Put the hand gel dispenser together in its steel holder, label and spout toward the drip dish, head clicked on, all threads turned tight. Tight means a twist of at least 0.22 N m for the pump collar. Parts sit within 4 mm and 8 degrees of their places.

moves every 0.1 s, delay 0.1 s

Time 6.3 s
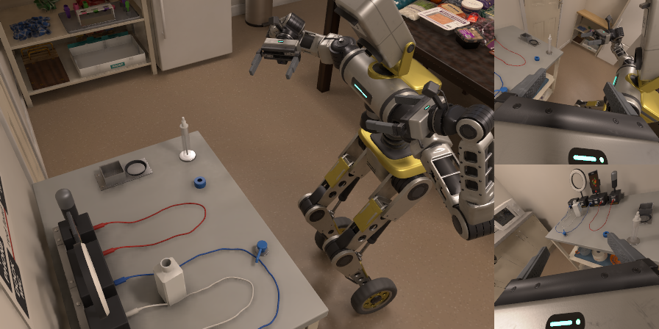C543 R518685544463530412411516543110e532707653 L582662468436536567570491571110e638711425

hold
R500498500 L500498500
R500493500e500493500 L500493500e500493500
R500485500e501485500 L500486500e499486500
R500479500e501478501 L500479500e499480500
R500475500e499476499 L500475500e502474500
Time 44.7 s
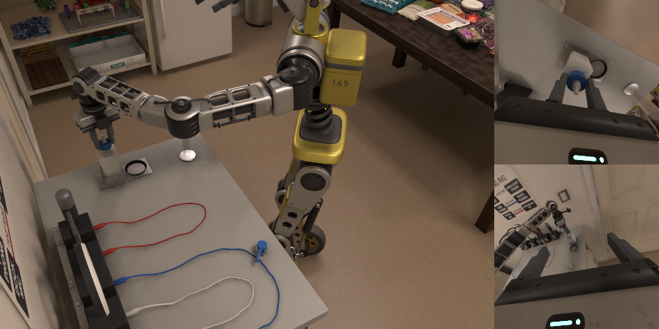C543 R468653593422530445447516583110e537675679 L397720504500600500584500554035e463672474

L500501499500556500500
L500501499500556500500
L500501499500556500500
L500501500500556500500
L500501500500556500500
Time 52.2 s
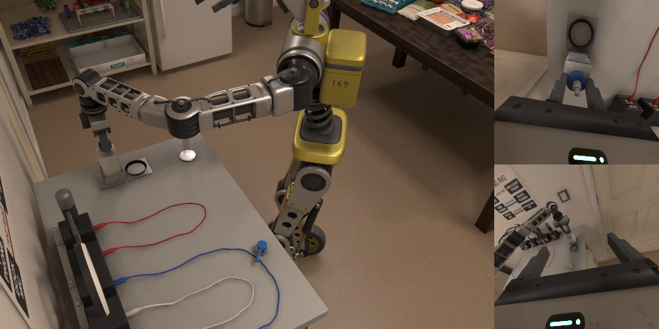C543 R468653593422530445447516583110e537675679 L397721504500600501533501406034e463671473

L500500500499519500500
L500500500499508500504
L500500500500502500500
hold
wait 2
L500500500500512500500
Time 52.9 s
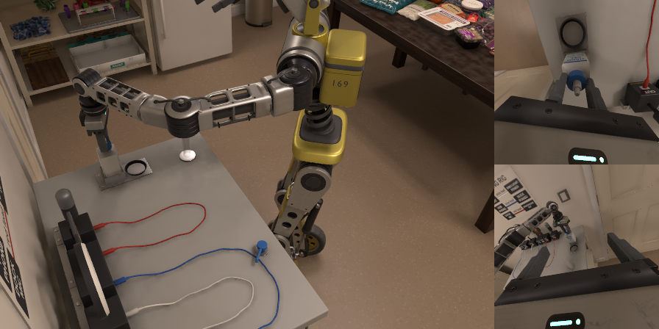C543 R468653593422530445447516583110e537675679 L397721504500600500513500401035e463671473

L500500500500522500500
L500500500500517500500
L500500500500507500500
hold
hold
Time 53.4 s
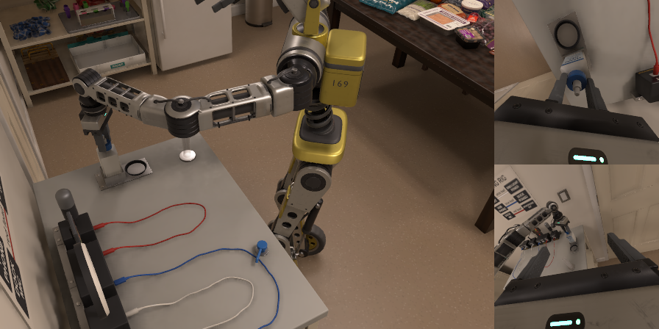C543 R468653593422530445447516583110e537675679 L397721504500600500491500400035e463671473

L500500500500500500510
L500500500500500500509
hold
hold
L500500500500497500500
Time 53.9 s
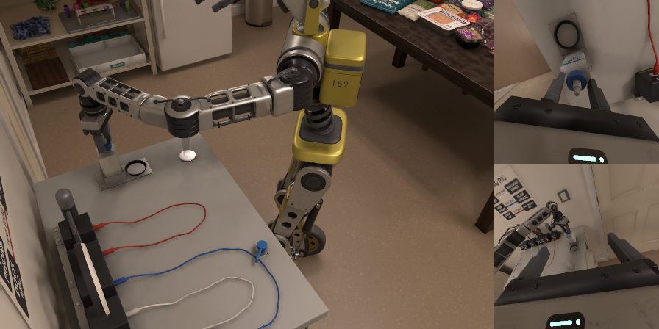C543 R468653593422530445447516583110e537675679 L397721504500600500491500400044e463671473

L500500500500483500500
L500500500500467500500
L500500500500459500500
L500500500500458500500
L500500500500458500500
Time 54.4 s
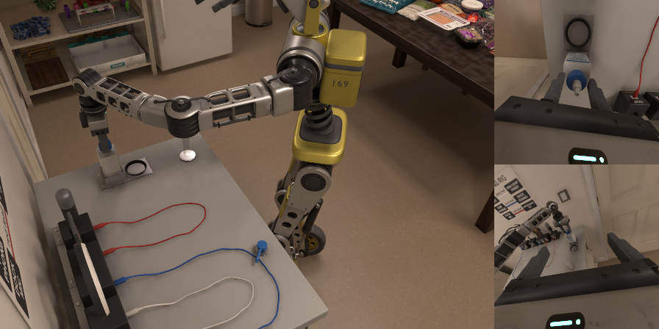C543 R468653593422530445447516583110e537675679 L397721504500600500539500408044e463671473

L500500500500458500500
L500500500500458500500
L500500500500460500500
L500501500500475500500
L500501500500491500500
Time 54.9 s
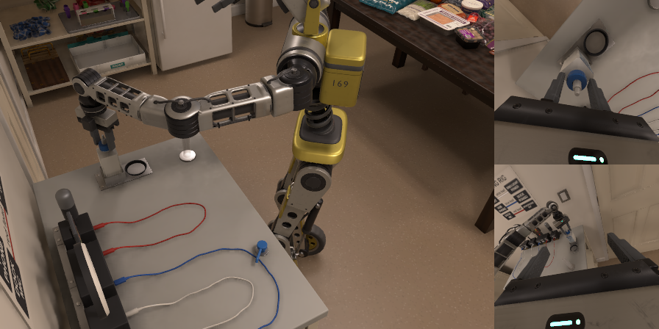C543 R468653593422530445447516583110e537675679 L397721504500600500591500458044e463672474

hold
L500500500500500500493
hold
hold
L500500500500500500493
